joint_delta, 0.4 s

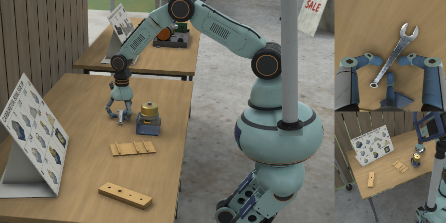R joints 11 49 84 2 40 158, 545 -112 0, -1 0 -100, -99 -17 1, 38, tips 0 -27 132, 24 13 132, -23 14 132. Torso joints 277. Base. Camera 198 1832 852, 7 -92 -38, -99 -10 4

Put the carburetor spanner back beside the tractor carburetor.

R500501499500500500487t500506500i494497500m506496500 B500500500
